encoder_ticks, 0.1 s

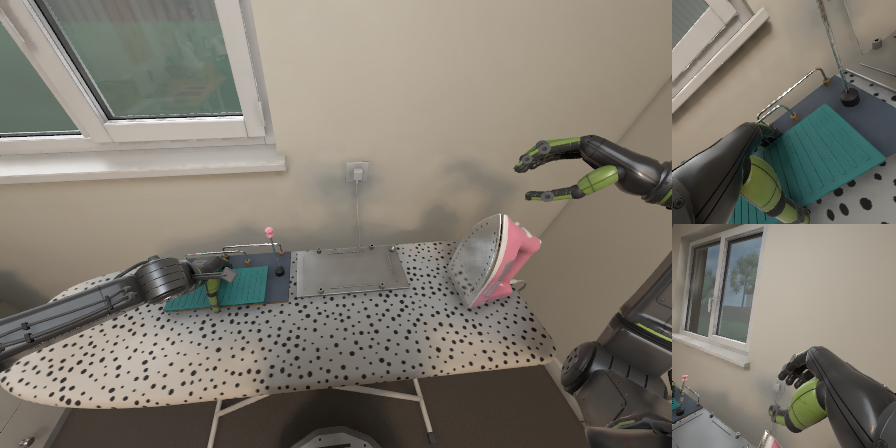R joints 28 38 41 107 91 -94 1, 426 -372 1202, 36 67 -65, 79 15 60, 36, tips 15 22 124, 21 72 125, 4 73 125, -12 73 122, -27 75 109. L joints 60 61 -82 114 34 -60 67, 483 250 880, 2 0 -100, -100 0 -2, 96, tips 15 12 122, 21 -111 122, 4 -110 124, -13 -109 120, -28 -103 103. Torso joints 459. Base. Head -6 43. Camera 105 -9 1433, 73 -7 -68, -10 -100 0
2368,2479,2511,3268,3082,979,2061,36,15,22,124,21,72,125,4,73,125,-12,73,122,-27,75,109,2731,2741,1119,3346,2439,1366,2806,96,15,12,122,21,-111,122,4,-110,124,-13,-109,120,-28,-103,103,459,0,0,2048,1984,2537

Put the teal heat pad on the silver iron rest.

2370,2480,2511,3269,3084,978,2064,36,15,21,125,21,72,125,4,73,126,-12,74,122,-27,75,109,2749,2774,1098,3404,2436,1348,2832,92,14,3,124,20,-101,125,4,-105,124,-12,-108,120,-28,-103,103,457,0,0,2048,1983,2537
